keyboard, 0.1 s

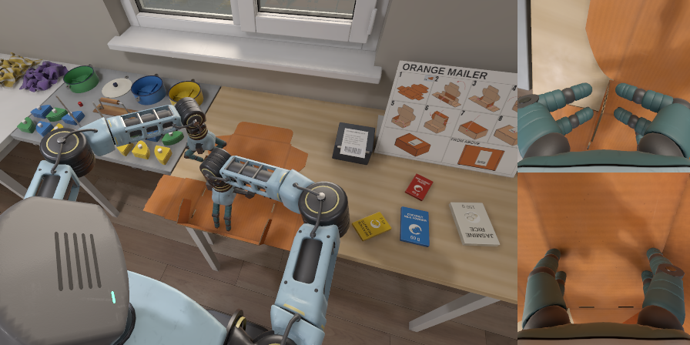R -148 807 448, 0 100 0, -29 0 -96, 112, tips 19 -67 131, 19 66 131, -19 66 131, -19 -66 131. L -224 771 623, 2 100 9, 100 -2 -1, 26, tips 19 21 109, 19 -21 109, -19 -21 109, -19 21 109. Base. Camera 821, -6 81 58, 100 7 0

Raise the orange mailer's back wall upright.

L> d1 f8 x2 thumb 0 -2 1 index 0 3 0 middle 0 2 0 ring 0 -3 0
